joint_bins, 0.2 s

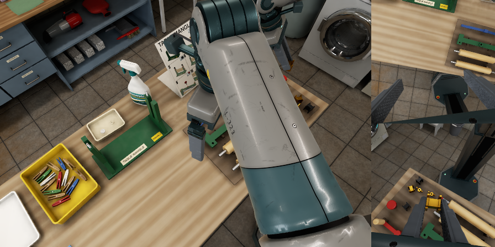R joints 109 39 -113 84 -55 108 -142, 543 -308 331, -56 -5 -83, -9 100 0, 29. L joints 128 25 -108 76 123 -98 48, 640 165 536, 0 0 -100, 0 -100 0, 128. Torso joints 839. Base. Camera 562 398 994, 26 -42 -87, -88 -47 -4

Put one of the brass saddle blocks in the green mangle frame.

128 128 128 128 128 128 128 0 128 128 128 128 128 128 128 255 128 152 163 131
